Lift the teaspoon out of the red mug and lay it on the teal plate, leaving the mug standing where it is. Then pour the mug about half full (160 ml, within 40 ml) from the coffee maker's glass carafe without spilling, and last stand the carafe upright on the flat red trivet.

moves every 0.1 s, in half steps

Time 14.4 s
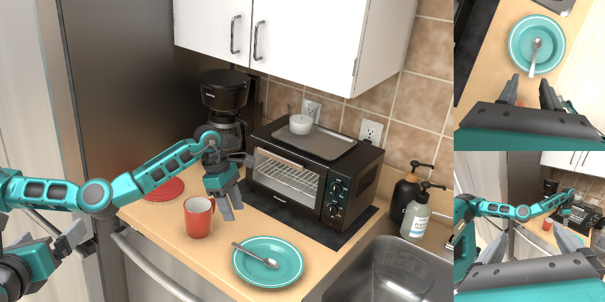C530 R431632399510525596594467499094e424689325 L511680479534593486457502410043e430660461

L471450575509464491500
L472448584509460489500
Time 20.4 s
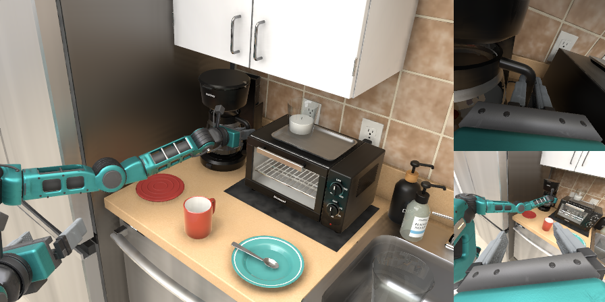C530 R430632399510525596594467499094e424689325 L525673580570520568571489430018e423672507

L497478497
L489474486
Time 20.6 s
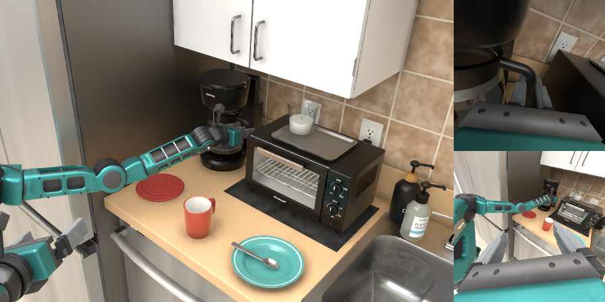C530 R431632399510525596594467499094e424689325 L525672580570521568571487431018e423672506

L477476472
L467484461505498502500
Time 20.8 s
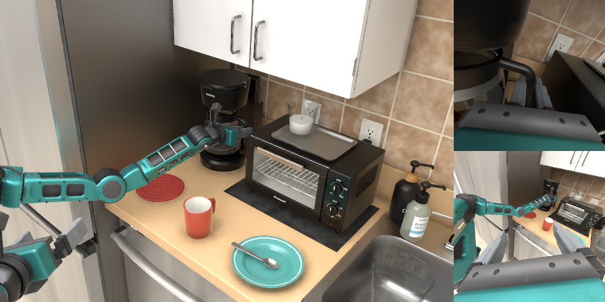C530 R431632399510525596594467499094e424689325 L522670576570521568571487431018e423678503

L463488455505494502500
L462490444505488502500
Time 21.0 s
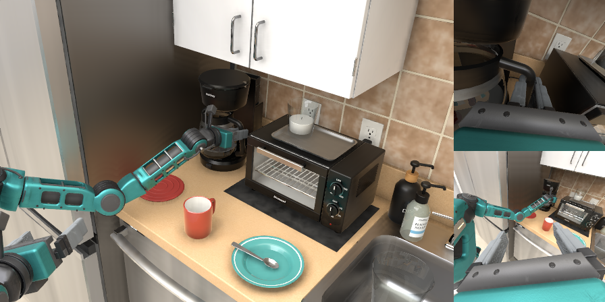C530 R431632399510525596594467499094e424689325 L518670571568521570573488433018e423686499

L460492432505482502500
L459492425504478502500
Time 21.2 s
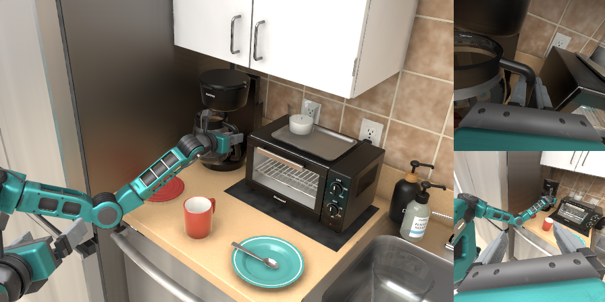C530 R431632399510525596594467499094e424689325 L514670563563521575578488438018e422692492

L460490428504478502500
L469490442505482502500
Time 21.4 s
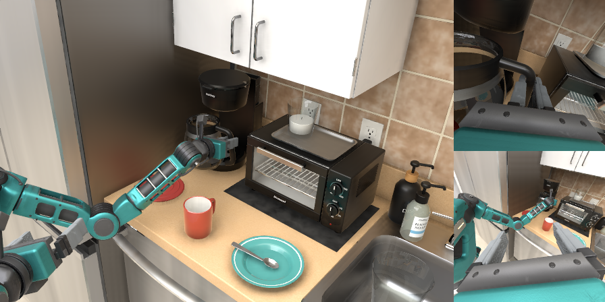C530 R431632399510525596594467499094e424689325 L510670555557521579582487445018e422696485

L478492460505486502500
L489492480
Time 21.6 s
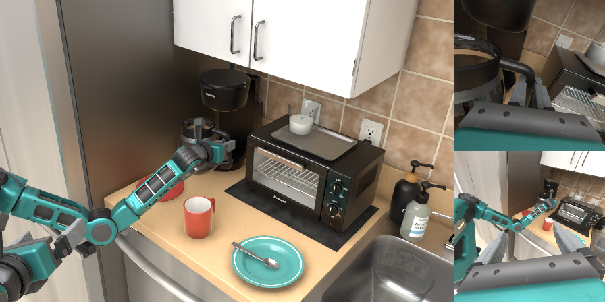C530 R431632399510525596594467499094e424689325 L508670552553521582585487448018e422697481

L497494492505498504500
hold
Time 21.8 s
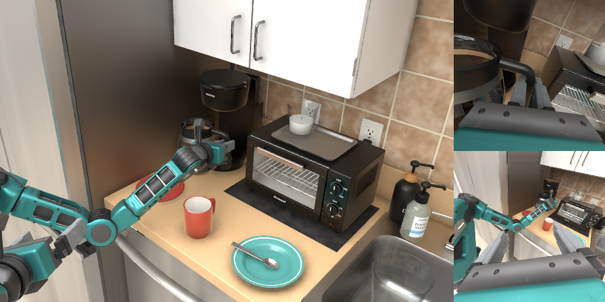C530 R431632399510525596594467499094e424689325 L508670552553521582585488449018e422698481

hold
hold
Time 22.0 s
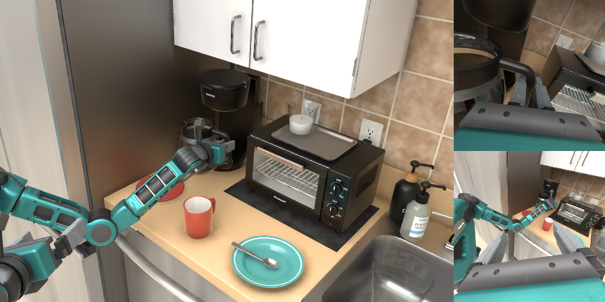C530 R431632399510525596594467499094e424689325 L508670551553521582585488448018e422698481

L498494499504500506500
Le498502510
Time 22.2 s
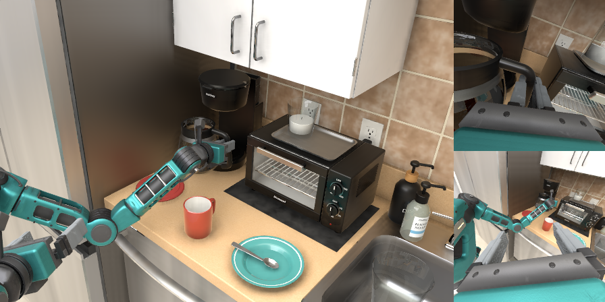C530 R431632399510525596594467499094e424689325 L508669552553521582585488448018e422697481

L498494499505500504500e494506519
L498496499505500504500e493506521
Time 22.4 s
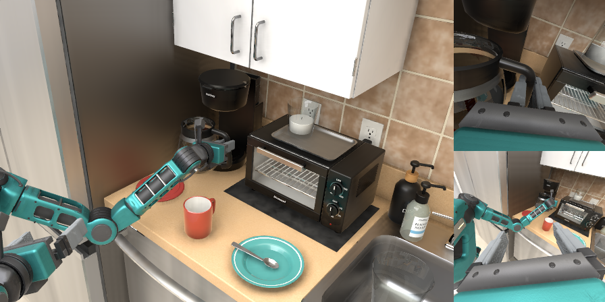C530 R431632399510525596594467499094e424689325 L508669552553521582585489448018e421698483

Le496502514
hold
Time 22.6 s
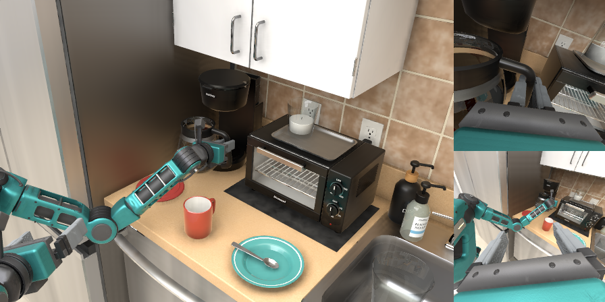C530 R431632399510525596594467499094e424689325 L508669552553521582585489448018e421698484

hold
L490482487502500501500
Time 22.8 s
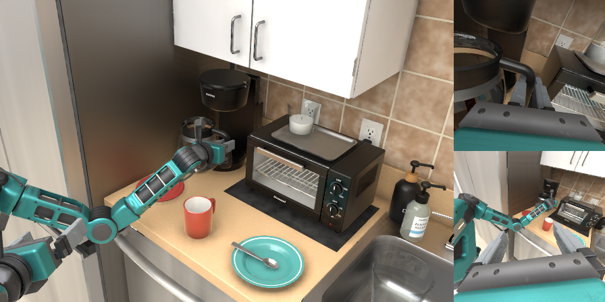C530 R431632399510525596594467499094e424689325 L507669551553521582585489448018e421698484

L484464473500500496500
L485444454496498489500
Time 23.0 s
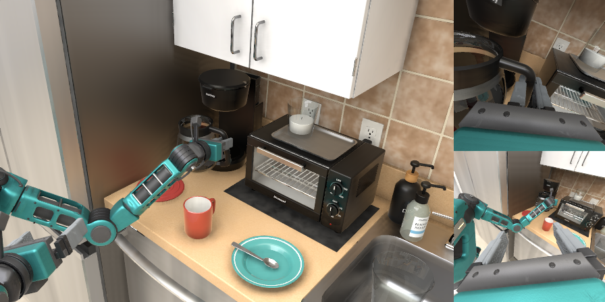C530 R431632399510525596594467499094e424689325 L505665548553520582584484449018e421699482

L494432440492496483500
L510426432492494479500
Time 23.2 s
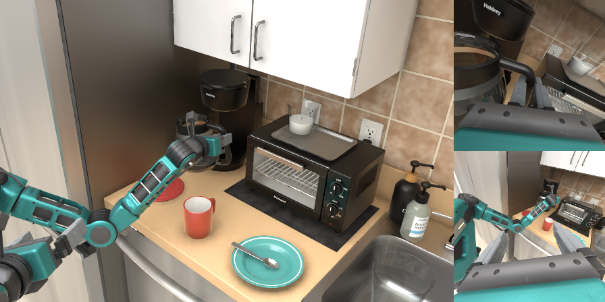C530 R431632399510525596594467499094e424689325 L505657541554520582584475451018e423696478

L527428429492494479500
L536430428490494478500
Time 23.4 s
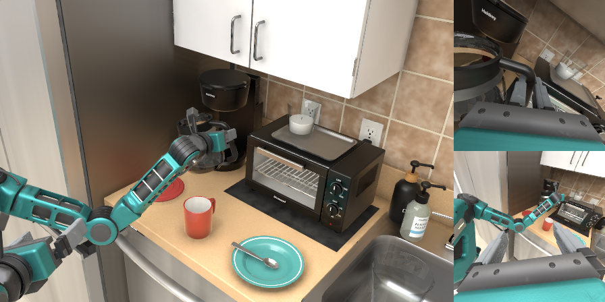C530 R431632399510525596594467499094e424689325 L509650533553518583582465455018e426690474

L538430429491492476500
L536436428490492474500
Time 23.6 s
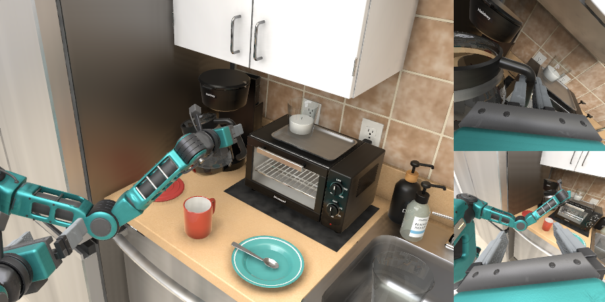C530 R431632399510525596594467499094e424689325 L513643525552517584579454460018e428682470

L533442425490494474500
L523456427488494473500e504452480
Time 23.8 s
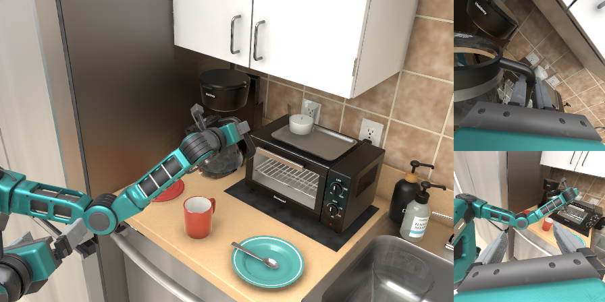C530 R431632399510525596594467499094e424689325 L517637517552515584574443465018e430675467

L516470430489494471500
L510488437491494472500
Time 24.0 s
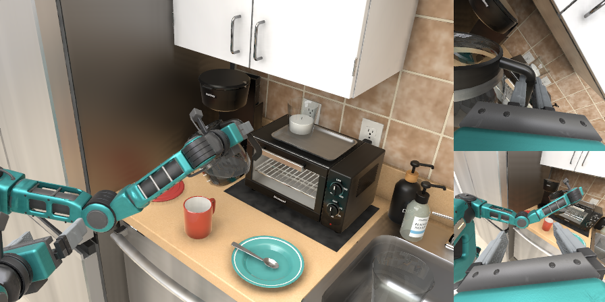C530 R431632399510525596594467499094e424689325 L518635509552513585567432470018e430671465

L505498439491494470500
L499504443490496469500
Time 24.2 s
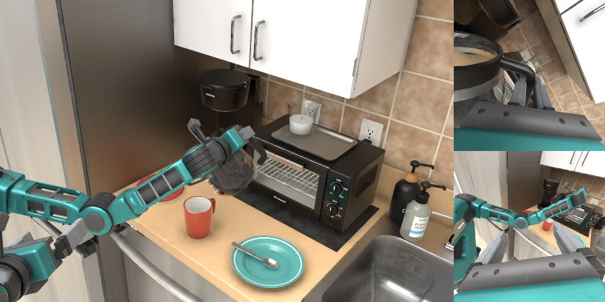C530 R431632399510525596594467499094e424689325 L519636503551511585559423474018e430670461

L493510447490496469500e496516481
L489516451490494469500e492524492
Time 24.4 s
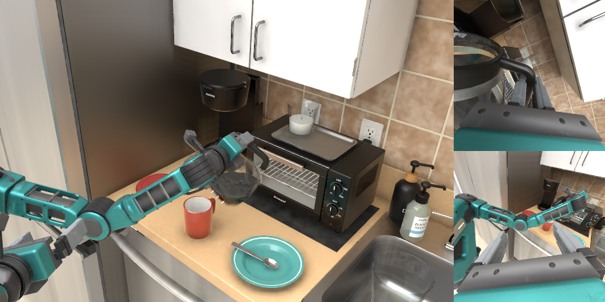C530 R431632399510525596594467499094e424689325 L518637497551509586549415479018e429672459

L487522459490496469500e495530498
L485520469491496470500e492534503
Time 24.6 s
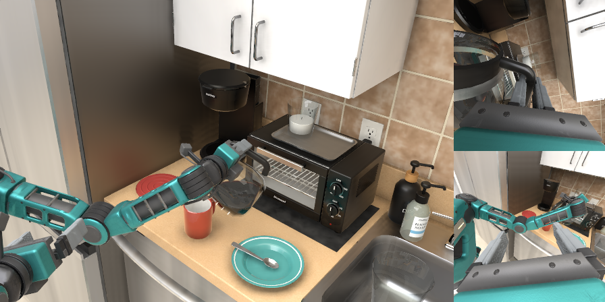C530 R431632399510525596594467499094e424689325 L517640493551506586539409484018e428676459

L484520477493496475500e493532506
L487516485495498482500e494526508
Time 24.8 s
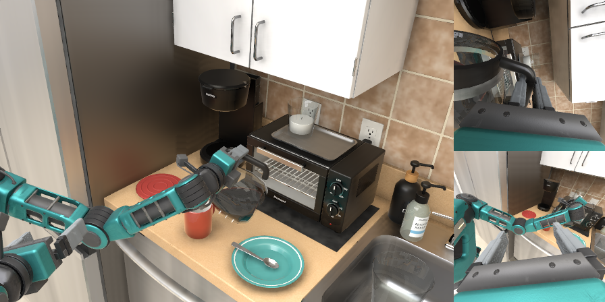C530 R431632399510525596594467499094e424689325 L515643490550505587531406487018e428679459

L489510491497500488500e496520509
L493502497
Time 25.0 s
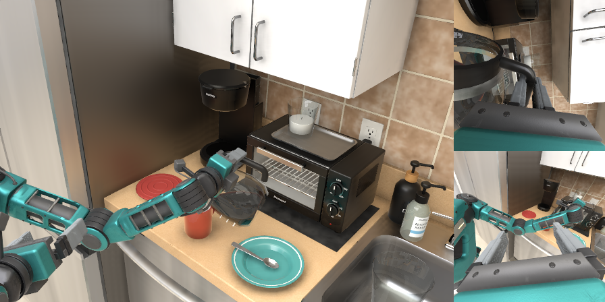C530 R431632399510525596594467499094e424689325 L514644490550504586527404489018e427682460

L496498498501498498500
L499496502501498498500
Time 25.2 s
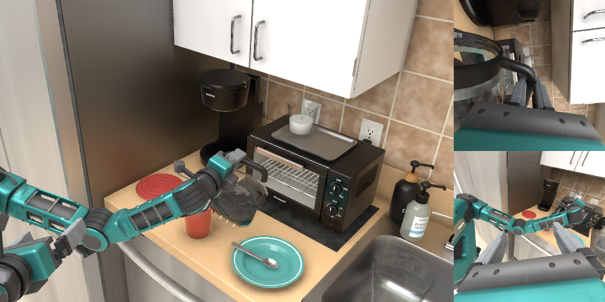C530 R431632399510525596594467499094e424689325 L514644490549504587527404489018e427682460

L500496500500500496500
hold
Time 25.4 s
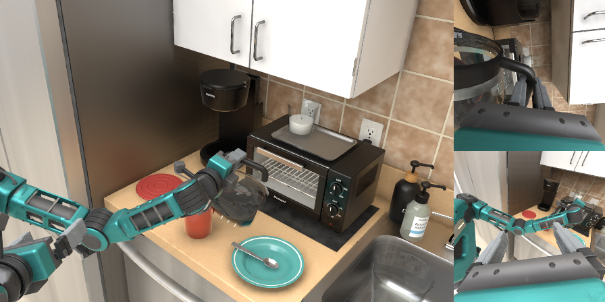C530 R431632399510525596594467499094e424689325 L514644490550503587526404489018e427682460

hold
hold
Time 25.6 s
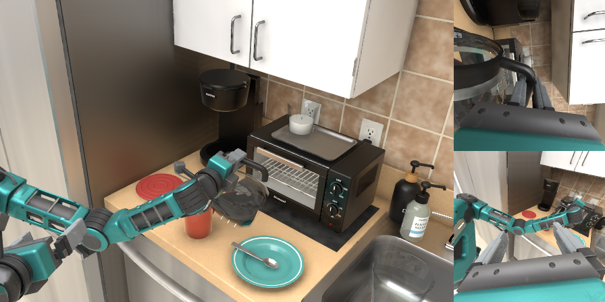C530 R431632399510525596594467499094e424689325 L514644490550503587526404489018e427682460

hold
L496494498
